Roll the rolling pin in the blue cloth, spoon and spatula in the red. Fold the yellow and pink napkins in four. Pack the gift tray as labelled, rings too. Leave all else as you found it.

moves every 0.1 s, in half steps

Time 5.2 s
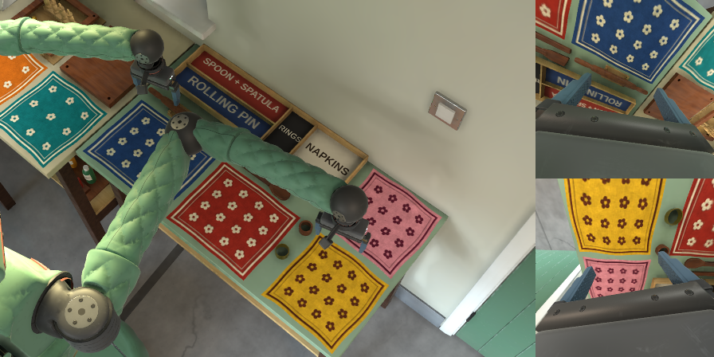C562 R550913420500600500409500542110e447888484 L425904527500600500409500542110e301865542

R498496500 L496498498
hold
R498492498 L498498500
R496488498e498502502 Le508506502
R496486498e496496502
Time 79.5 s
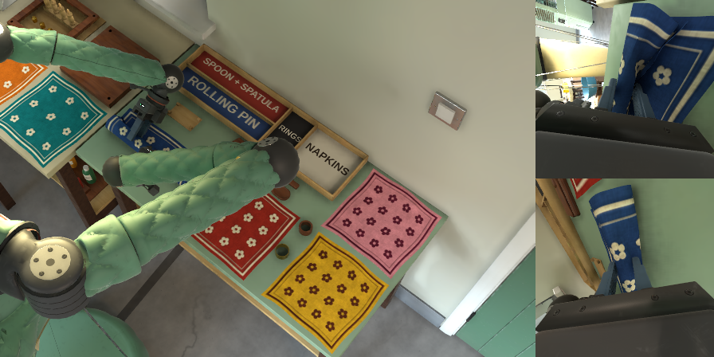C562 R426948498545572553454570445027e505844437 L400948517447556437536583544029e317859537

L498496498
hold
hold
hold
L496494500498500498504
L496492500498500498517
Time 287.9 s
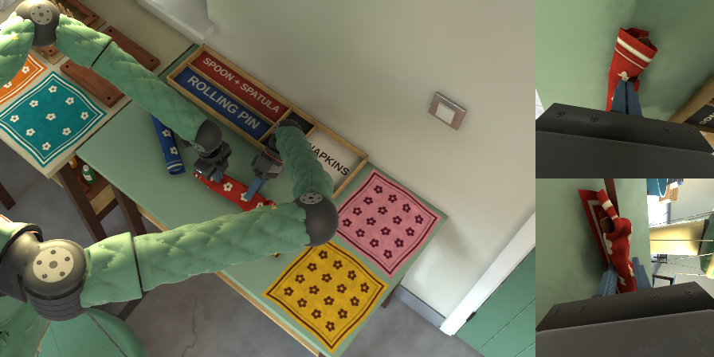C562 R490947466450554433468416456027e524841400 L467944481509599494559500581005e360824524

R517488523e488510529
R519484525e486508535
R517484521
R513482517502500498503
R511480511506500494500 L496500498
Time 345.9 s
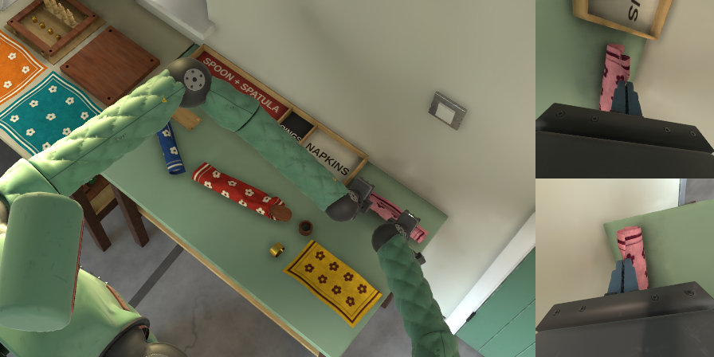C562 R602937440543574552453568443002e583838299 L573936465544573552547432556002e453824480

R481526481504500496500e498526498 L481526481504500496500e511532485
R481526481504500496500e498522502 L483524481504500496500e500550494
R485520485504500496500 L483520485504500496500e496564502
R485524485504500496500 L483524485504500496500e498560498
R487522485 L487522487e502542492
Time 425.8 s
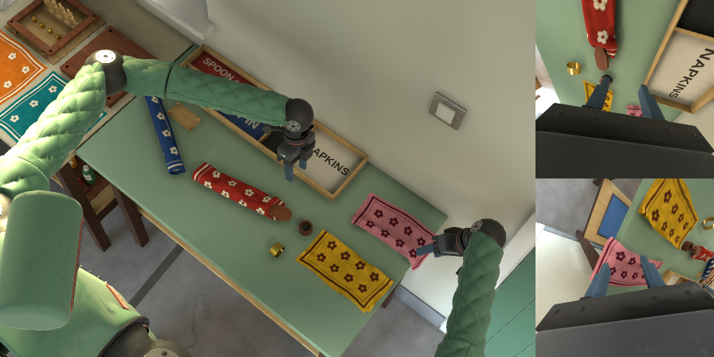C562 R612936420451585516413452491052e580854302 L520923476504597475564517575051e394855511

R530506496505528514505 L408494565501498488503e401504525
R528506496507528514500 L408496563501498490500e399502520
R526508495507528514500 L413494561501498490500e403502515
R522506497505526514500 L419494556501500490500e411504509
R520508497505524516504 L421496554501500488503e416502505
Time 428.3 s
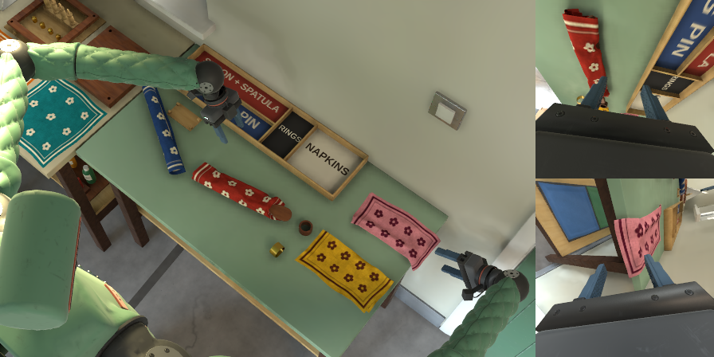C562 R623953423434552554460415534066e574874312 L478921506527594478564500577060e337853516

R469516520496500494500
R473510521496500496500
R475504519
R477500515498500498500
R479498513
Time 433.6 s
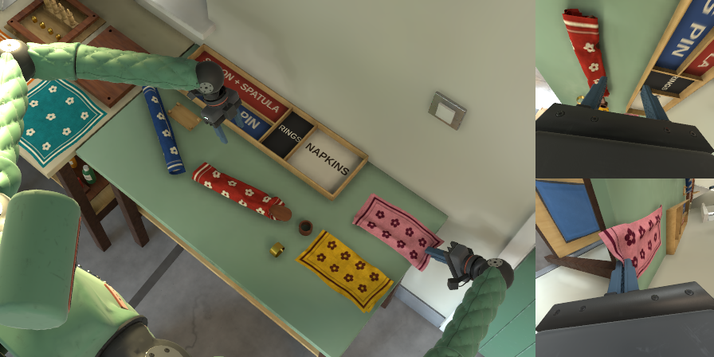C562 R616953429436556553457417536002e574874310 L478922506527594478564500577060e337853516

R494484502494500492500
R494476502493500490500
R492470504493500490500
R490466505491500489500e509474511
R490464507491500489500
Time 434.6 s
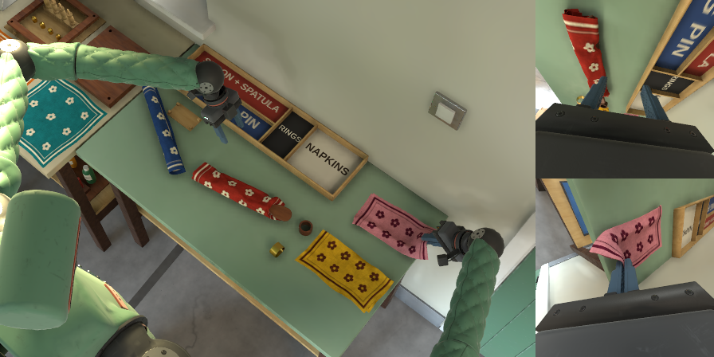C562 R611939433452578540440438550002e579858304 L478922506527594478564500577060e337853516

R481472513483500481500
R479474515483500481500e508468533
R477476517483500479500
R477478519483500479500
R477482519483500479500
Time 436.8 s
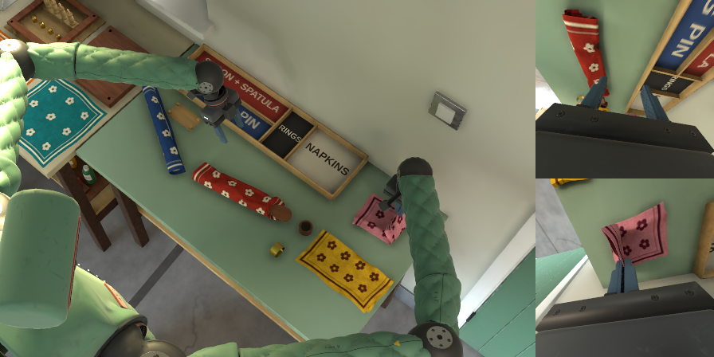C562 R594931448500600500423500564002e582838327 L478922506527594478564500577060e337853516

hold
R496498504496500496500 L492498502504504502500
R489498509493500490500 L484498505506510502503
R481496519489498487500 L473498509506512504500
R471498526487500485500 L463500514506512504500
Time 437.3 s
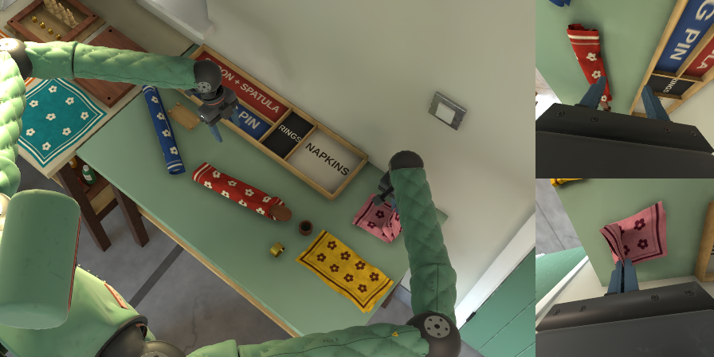C562 R592931452507600494423509563002e581837332 L474922508523595480569499572063e335852516

R466498532487500483500 L451500519508512504500
R462498536487500483500e479500585 L441500523508514504500
R462496540487500485500e475500591 L435498524508514506500
R460496542487500485500e473502593 L428500526510514507500
R464498538487500485500e471504587 L428502528510516507503e466488496
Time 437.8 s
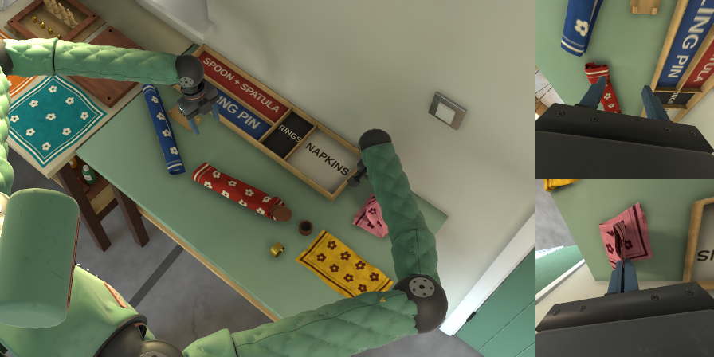C562 R581932462521596481426528561002e577835350 L456923515516598485578497562063e324848515

R466498536489500485500e470508580 L424500530510516507500
R470496536493500490500e470508572 L424498530510516507500
R470500532494498492500e470512566 L422502528510516507500
R472496533494500494500e468512564 L426500528510516507500
R472496533496500494500e468512564 L430498528510516507500
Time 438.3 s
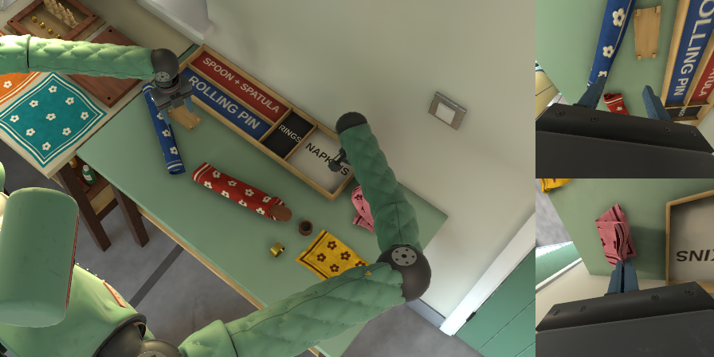C562 R573931472529592475429539559002e570835366 L436924523508599492587497549066e309843511

R472498535496500494500 L435500524508514506500
R474496535496500496500 L441500521508514506503
R474494535496500496500 L451498517508514506500
R472496533496500496500 L461498514508512506504
R470498532496500496500 L471498510508510504500
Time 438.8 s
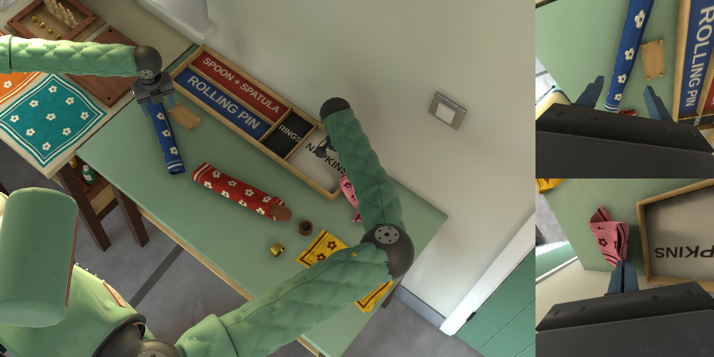C562 R565931483533590471431544557002e564836378 L422924529502600498593499538070e299840508

R470496532498500496500e463510554 L482498505506510504500
R481496517 L492496502
R494496504 L498496498
hold
hold
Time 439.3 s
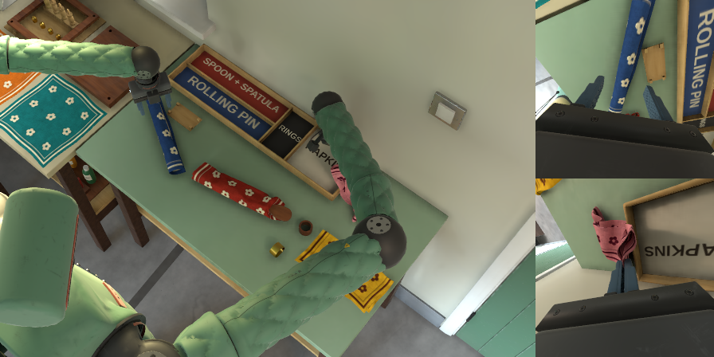C562 R562931486535589471432545557002e560836384 L420925530501600499594500535070e298840507

hold
hold
hold
L502496496
hold
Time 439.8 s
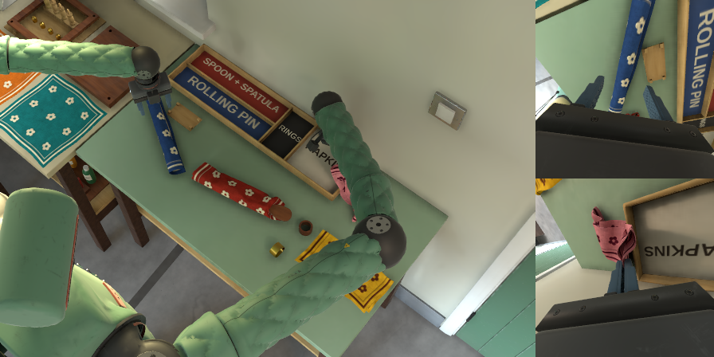C562 R562931486535589471431545557002e560836384 L420925530501600499594500535070e298840507

L502496496
hold
hold
R483496513
R468496530
R460496538
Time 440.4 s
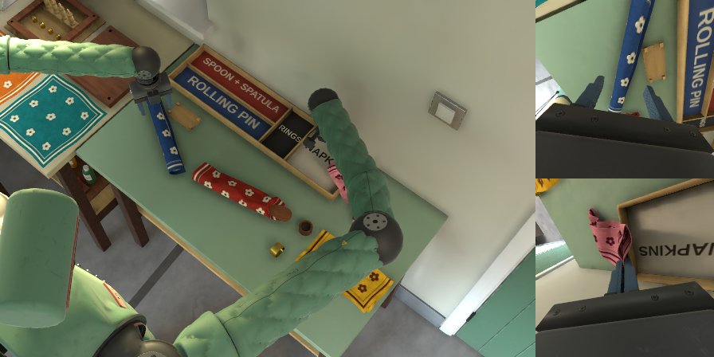C562 R559931490535589471431545557002e558837387 L420924530501600499594500535070e298840507

R460496538e455514558
R460496538
R462494536
R460496532
R462494530
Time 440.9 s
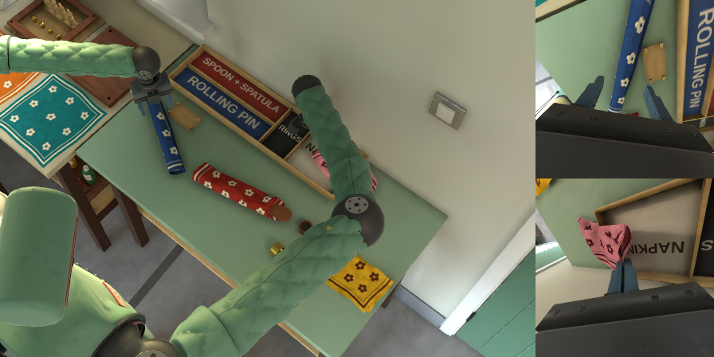C562 R548930500535589471432545557002e549839397 L420925530501600499594500535070e298840507

R462494530502498502500
R464494528504500504500e462512536
R463494526506500506500e466512532
R467492524506500506500e468514528
R475494519506500506500
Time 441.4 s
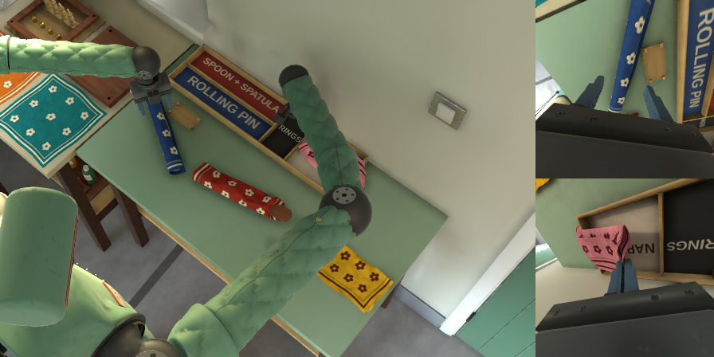C562 R538930509531591474430541558002e544839403 L420925530501600499594500535070e298840507

R483494513506500506500
R492498504
hold
hold
R500496498
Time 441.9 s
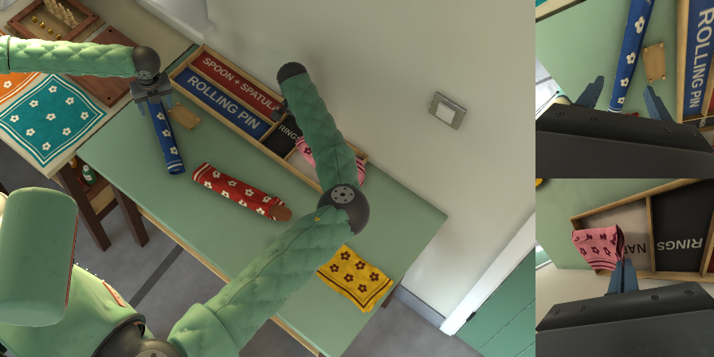C562 R535930511528593476428537559002e543840404 L420925530501600499594500535070e298840507

hold
hold
R494496500502500500500
R488496505502500502500
R479496513502500504500
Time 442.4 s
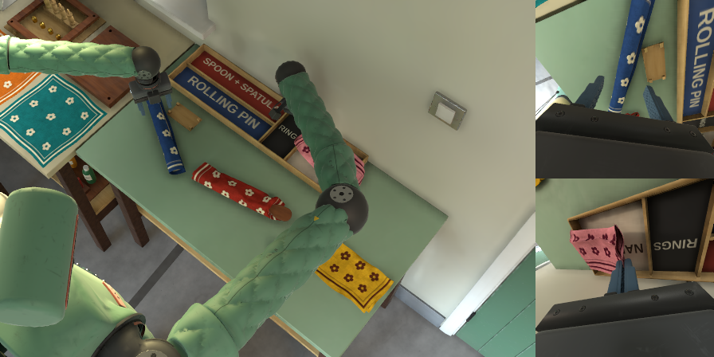C562 R534929512527593476428536559002e542840404 L420925530501600499594500535070e298840507

R473496517504500504500
R471494518504500504500
R473494519504500504500
R477496515504500504500e469510526
R485498509504500502500
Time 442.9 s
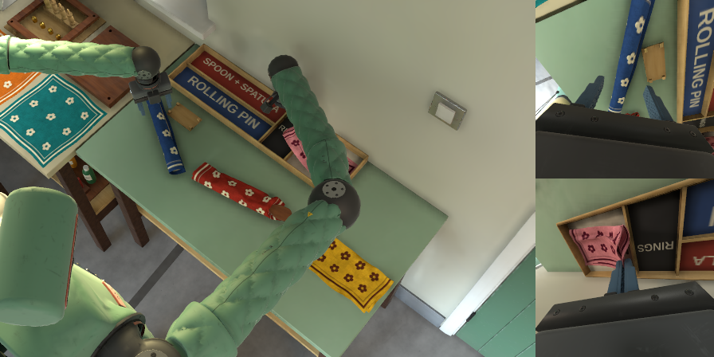C562 R527929518524595479427532560002e538841408 L420925530501600499594500535070e298840507

R492496504
hold
R500496496
hold
hold
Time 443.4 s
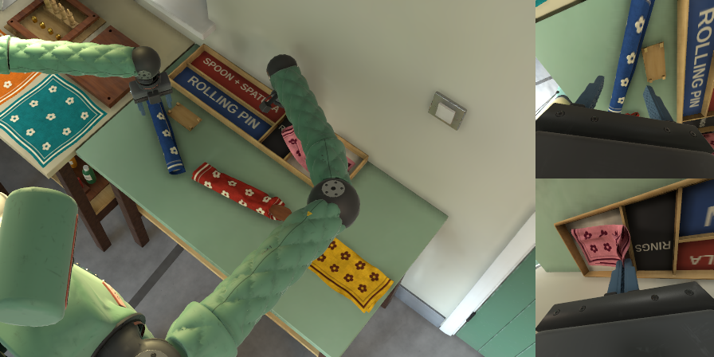C562 R526929518524595480427531561002e538841408 L420925530501600499594500535070e298840507

hold
R500496496
R502496496
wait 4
R504496492506500506500
R509494486511500515500
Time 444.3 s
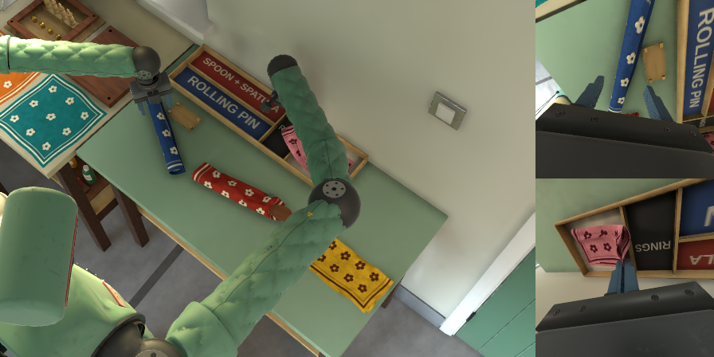C562 R526929518522596481426529561002e539841407 L420925530501600499594499535070e298840507

R519494481515500519500
R521494477517500519500
R525492473517500521500
R529492474517500523500
R529492474519500521500e535522450
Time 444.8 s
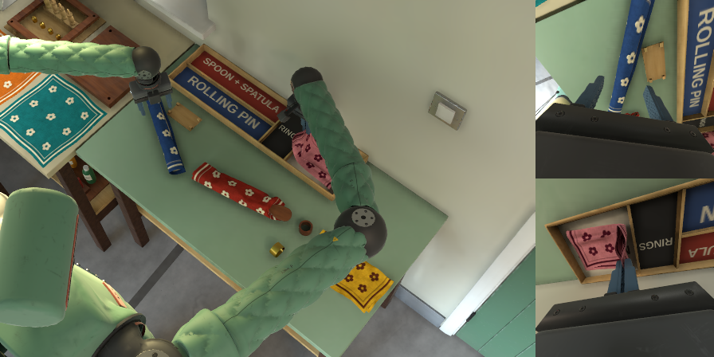C562 R533928512504600496423506563002e553845391 L420924530501600499594500535070e298840507

R527494473519502521500e533520448
R525496475517500519500e524528455
R523500475515500519500e518538461
R521504477515500519500e516534459
R523508477515500519500
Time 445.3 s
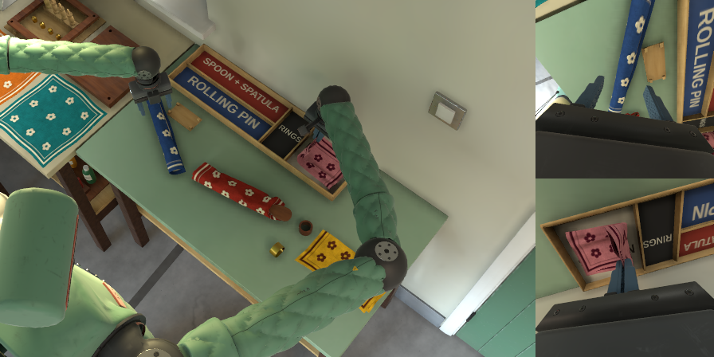C562 R540928506486598511424482563002e563850375 L420925530501600499594500535070e298840507

R523510477515500519500
R521512477515500519500
R521512477515500517500
R521514477515500517500
R523518475517500519500
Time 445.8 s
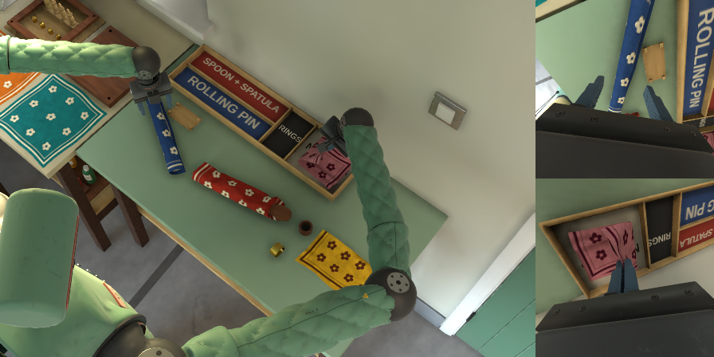C562 R546932500470592524429461559002e568859361 L420924530501600499594499535070e298840507

R523524475517500519500
R525528475515500517500
R523530477515502517500
R519526481513502517500e489540483
R511518487511500515500
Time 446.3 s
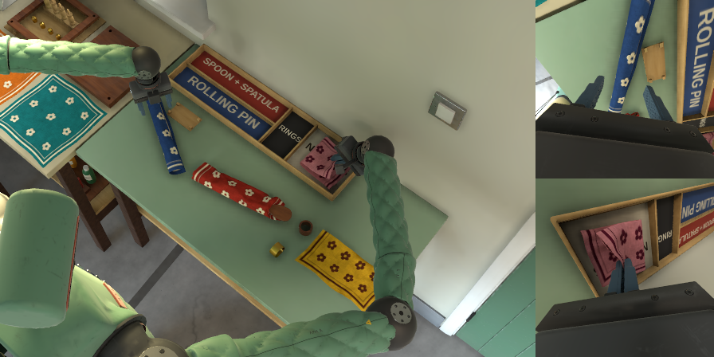C562 R552940495455582537438442553002e568871350 L420925530501600499594500535070e298840507

R504506492508500506500
hold
hold
hold
hold
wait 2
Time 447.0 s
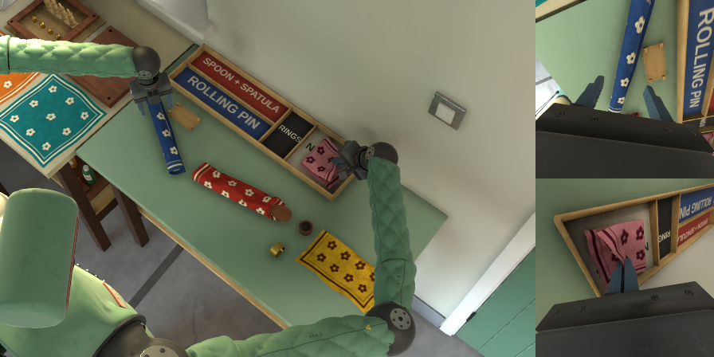C562 R553941494453579539439439551002e568872348 L420925530501600499594500535070e298840507

hold
R502502496502500502500
R504506494
R507512490504500504500
R507518490504500504500
R507522488504500504500
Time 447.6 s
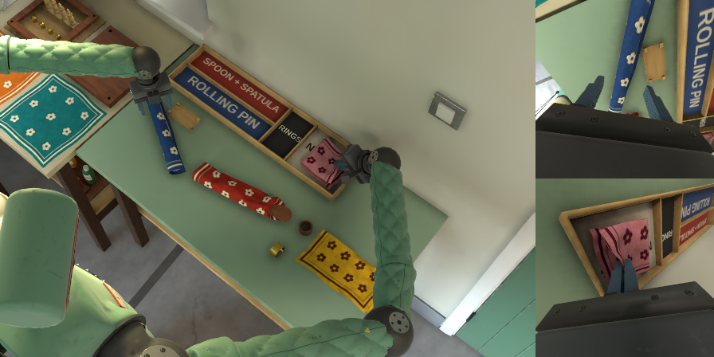C562 R554945493451577541441436549002e567875347 L420925530501600499594500535070e298840507

R507518490504500504500
R509514490504500504500
R504510492
R502502496502500502500
R500498498
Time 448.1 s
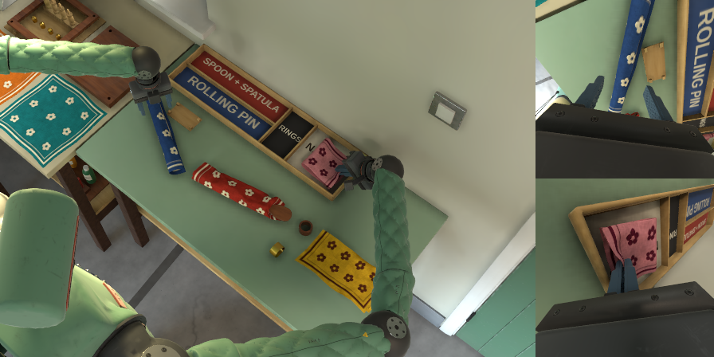C562 R556949492448574542443433548002e566879345 L420925530501600499594500535070e298840507

hold
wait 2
R500496498500500500510
R498494498500500500508
R496494500
R496492502
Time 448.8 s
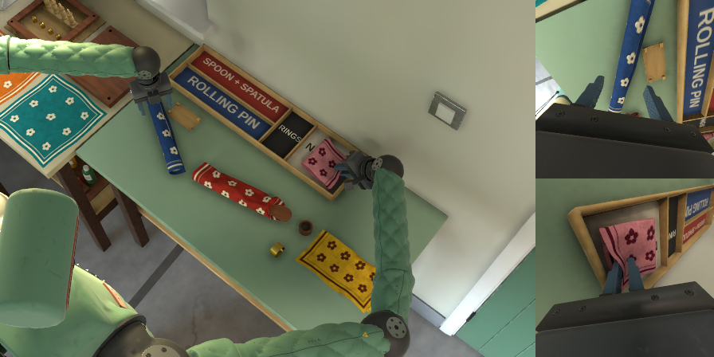C562 R555948492448574542443433548011e566879345 L420925530501600499594500535070e298840507

R496492502500500500504
R498490500500500498506
R500490496496500494500
R504488494493500490508
R506486492489500487500e505472526
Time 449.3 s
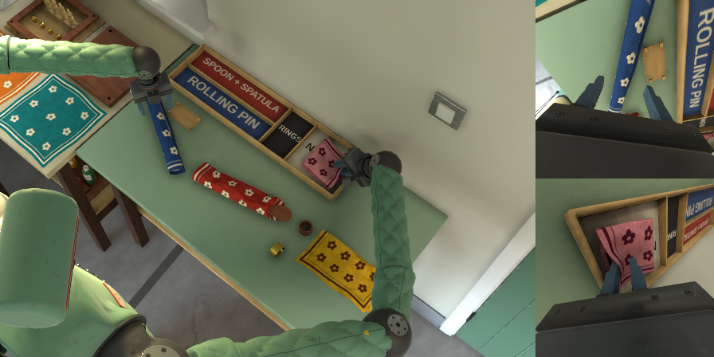C562 R555947492452578540440437550018e567876346 L420925530501600499594500535070e298840507

R509484488487500487500e506466528
R511480489487500485500e505470526
R511480489489500485507e503474524
R511480487489500485500
R513474485489500487505
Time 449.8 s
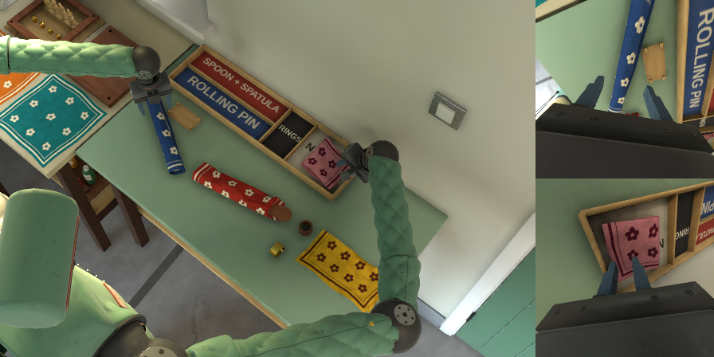C562 R558942490463588531433452556025e571866348 L420925530501600499594500535070e298840507

R513472483491498489500
R513470481491498489505
R513472481491500487500
R513472481491500489505
R511480485492500492500
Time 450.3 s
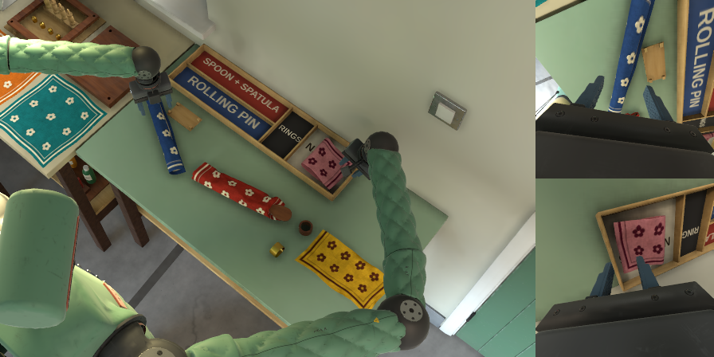C562 R562936485472593522428464560040e573859348 L420925530501600499594500535070e298840507

R507484488492500492500
hold
hold
hold
hold
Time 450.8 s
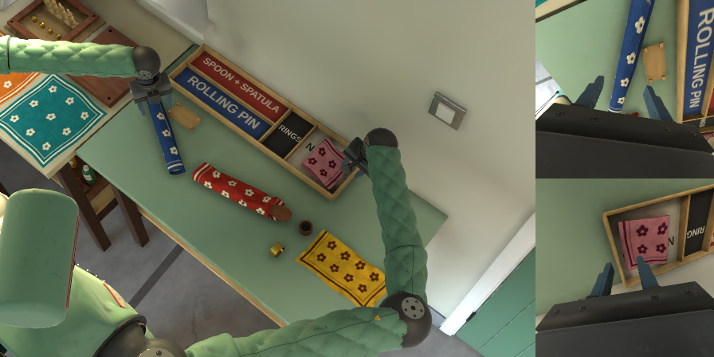C562 R563934484476595519427469561040e574856348 L420925530501600499594500535070e298840507

R501496484498500496505
R504496470496500494510
R507494450494500492500
R508494432492500492505e512486471
R511496414490500491500e514484457
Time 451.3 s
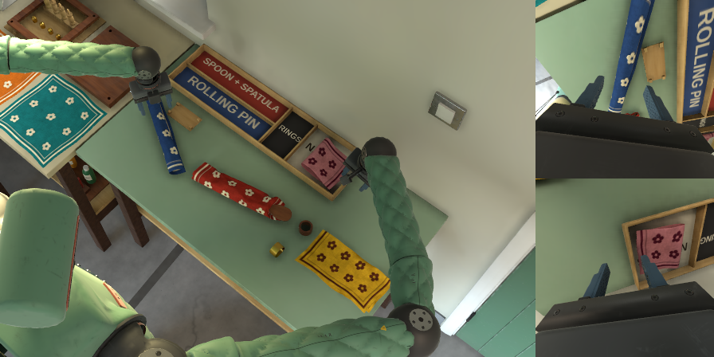C562 R564933472483597514425477562055e577853341 L420924530501600499594499535070e298840507

R509496408490500491505e515484449
R509498406491500489500
R511496406491500489506
R509496416492500492500
R506498420492500492500
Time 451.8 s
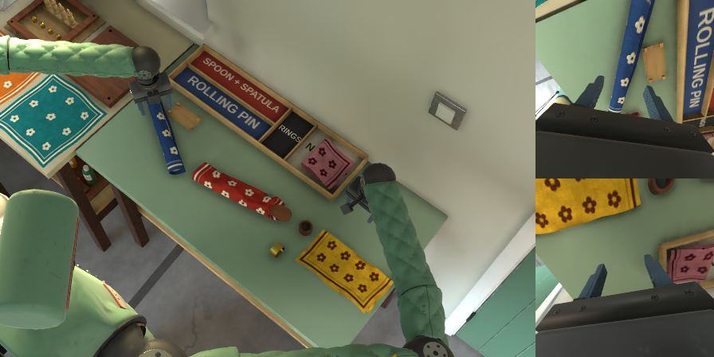C562 R567933448492599507424489564066e581848322 L420924530501600499594499535070e298840507

R502504432492500494500
R501510438494498496504e502498472
R499520440496498496500e501498474
R499528442496500496503
R499530446496502496500
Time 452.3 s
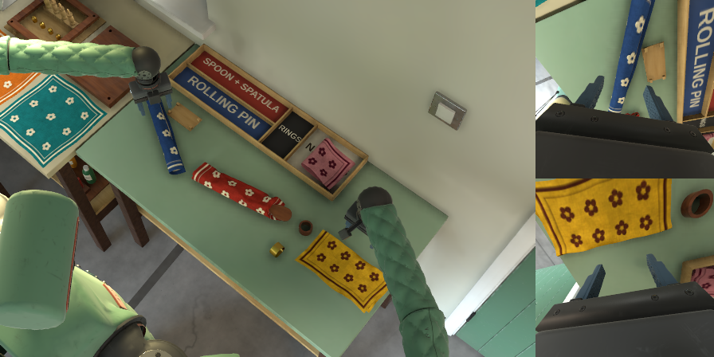C562 R567939432497600502423496564073e582847310 L420925530501600499594500535070e298840507

R499530452496500496500
R500524464496500496500
R499516478496500498500
R499506490498500498500
R498500496500500498503
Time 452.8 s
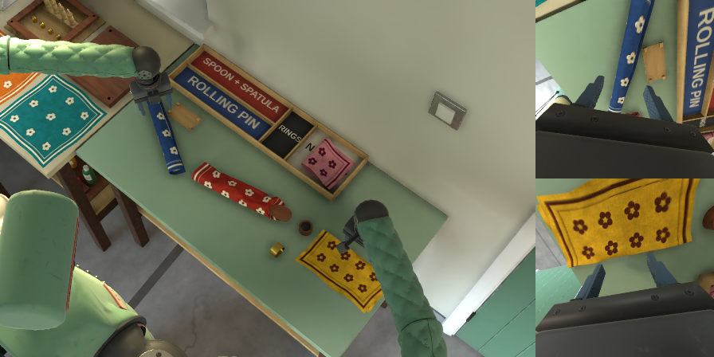C562 R567944425500600500423500564073e582848306 L420925530501600499594500535070e298840507

R498496498500500500500
hold
hold
hold
R500498498
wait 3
R496506498
R494514498
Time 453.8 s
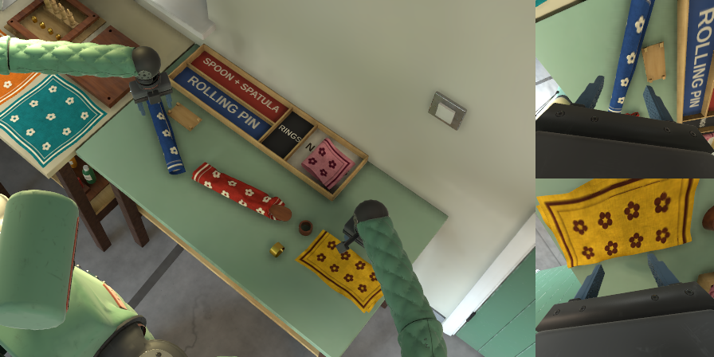C562 R567944425500600500423500564076e582848306 L420924530501600499594500535070e298840507

R492522498
R492526496
R492528496
R494524496
R498516496
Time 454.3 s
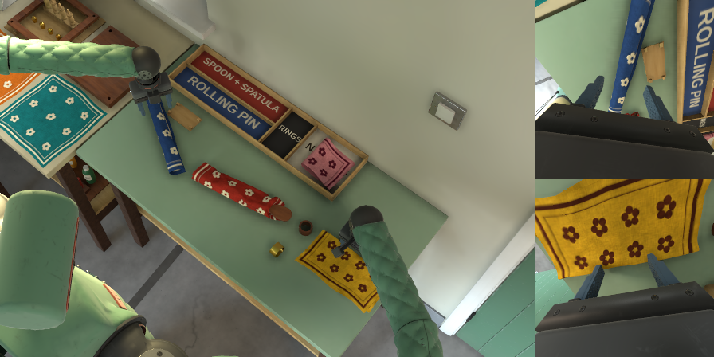C562 R565952425500600500423500564076e581852307 L420925530501600499594500535070e298840507

R500510498
R500506498
R500504498
hold
R504500500500500500497
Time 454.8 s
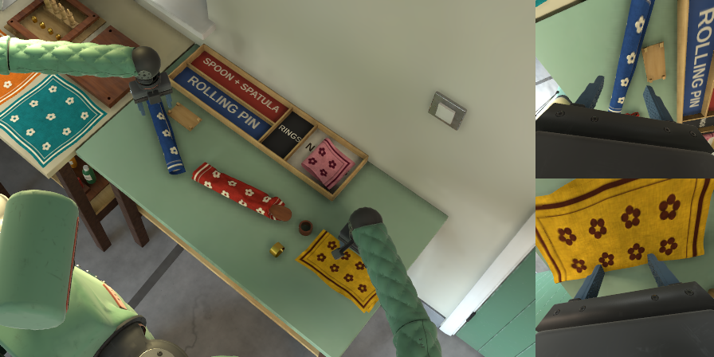C562 R565954425500600500423500564076e581853307 L420924530501600499594500535070e298840507

R508500504500500500490e501498520
R510500507500500500490
R515500511500500500490
R521500515500500500509
R527500518
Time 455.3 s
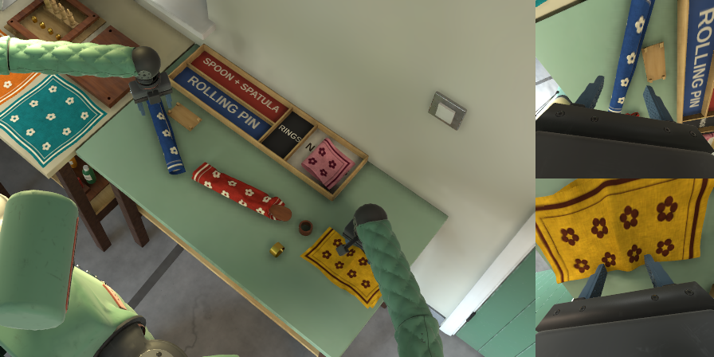C562 R569954428499600499423500564066e581852310 L420925530501600499594500535070e298840507

R529500520
R535500524
R537500526
R539500528
R542500530
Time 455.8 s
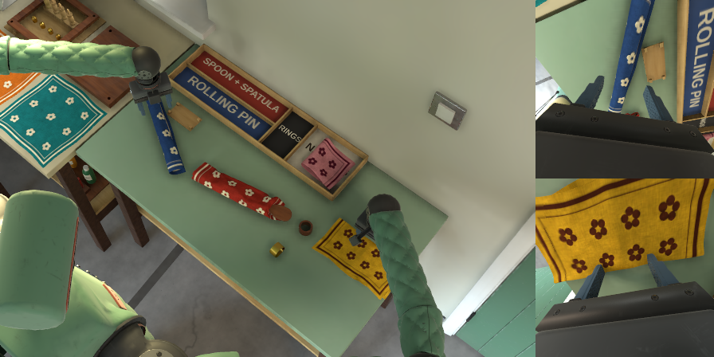C562 R578954435499600499423500564075e580854316 L420925530501600499594500535070e298840507

R544500530e495502548
R542500530
R544500532
R544500530
R542500530
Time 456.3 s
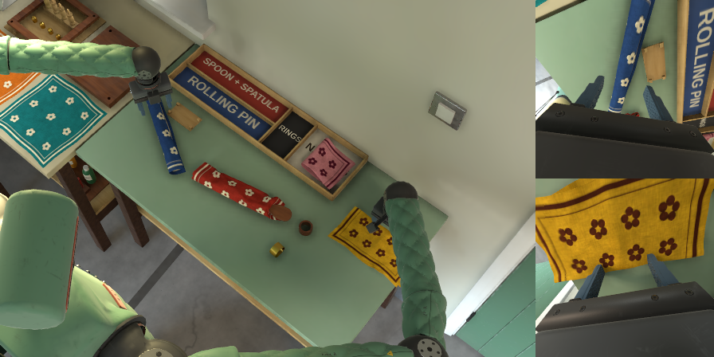C562 R590954444499600499423500564075e579854325 L420925530501600499594500535070e298840507

R543500528
R539500526
R537500524
R533500524
R529500520e489504547
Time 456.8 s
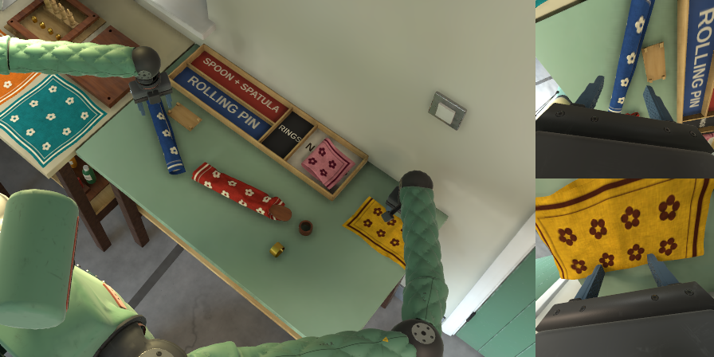C562 R600954452499600499423500564075e577856334 L420925530501600499594500535070e298840507

R525500517e488508541
R519500513e488512537
R514500509
R510500505
R506500502
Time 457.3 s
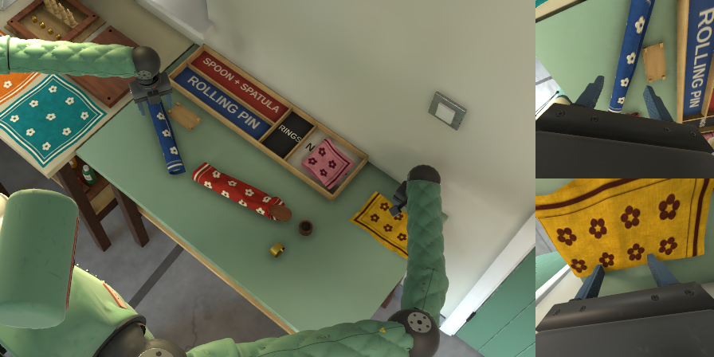C562 R605954455499600499423500564075e576855339 L420925530501600499594500535070e298840507

R502498500502500498497
R502490494
R505480488500500500496
R507468482
R509462478
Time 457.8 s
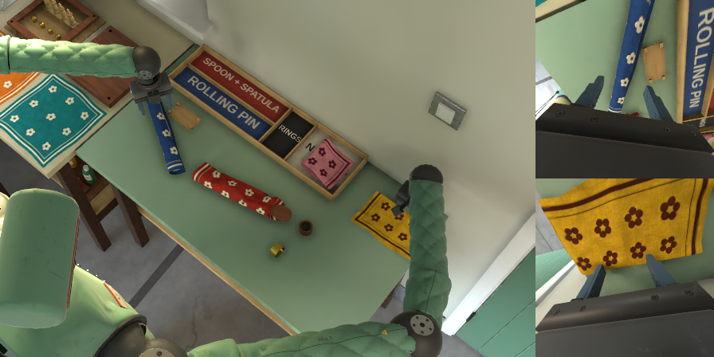C562 R606950454500600499423500564071e577854337 L420925530501600499594500535070e298840507

R511468481
R507476486
R502486492
hold
hold
